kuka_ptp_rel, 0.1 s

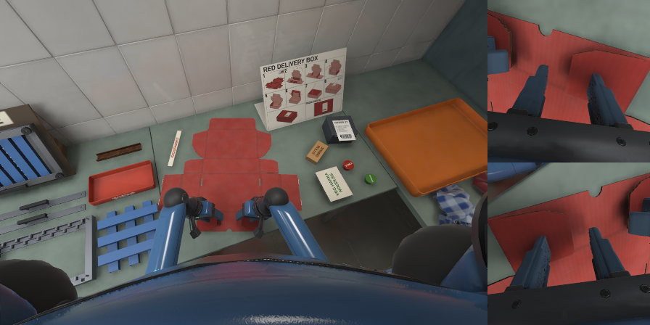R joints -21 -15 103 23 -78 22, 329 -29 34, 3 42 -91, 6 90 42, 49. L joints -7 -14 102 25 -87 2, 337 92 35, -3 -42 -91, 7 91 -42, 50. Torso joints 780. Base. Head -5 61. Camera 94 -3 888, 49 -4 -87, -8 -100 0

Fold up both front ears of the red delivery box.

R: PTP_REL {A1 1.47, A2 -0.06, A3 0.03, A4 0.24, A5 -0.90, A6 -2.19}
R: GRIP(50.1)
L: PTP_REL {A1 -1.54, A2 -0.38, A3 0.37, A4 -0.13, A5 1.20, A6 2.18}
